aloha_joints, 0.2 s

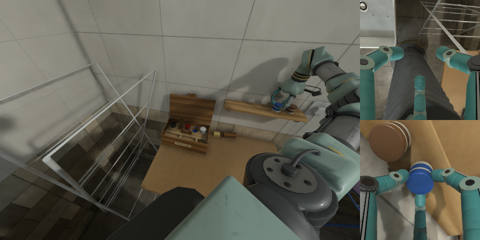R joints 75 102 -65 57 -134 117 31, 184 -815 342, 6 -9 -99, 41 91 -6, 36, tips 0 -27 146, 23 13 146, -22 13 146. L joints 146 65 -102 128 -103 123 2, 332 298 516, 26 0 -97, 91 -34 24, 55, tips 0 35 147, 30 -18 147, -31 -18 147. Torso joints 497. Base. Head -38 42. Camera 89 -53 719, 58 -46 -67, -61 -79 0
[2.550, 1.127, -1.774, 2.243, -1.800, 2.149, 0.031, 0.38, 0.000, 0.035, 0.147, 0.030, -0.018, 0.147, -0.031, -0.018, 0.147, 1.317, 1.784, -1.130, 1.000, -2.334, 2.036, 0.533, 0.25, 0.000, -0.027, 0.146, 0.023, 0.013, 0.146, -0.022, 0.013, 0.146, 0.497, 0.000, 0.000, 0.000, -0.662, 0.735]

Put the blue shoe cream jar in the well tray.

[2.550, 1.128, -1.774, 2.243, -1.800, 2.149, 0.030, 0.39, 0.000, 0.035, 0.147, 0.030, -0.018, 0.147, -0.031, -0.018, 0.147, 1.299, 1.787, -1.092, 1.005, -2.356, 2.064, 0.520, 0.15, 0.000, -0.020, 0.144, 0.014, 0.009, 0.143, -0.011, 0.006, 0.142, 0.497, 0.000, 0.000, 0.000, -0.661, 0.734]
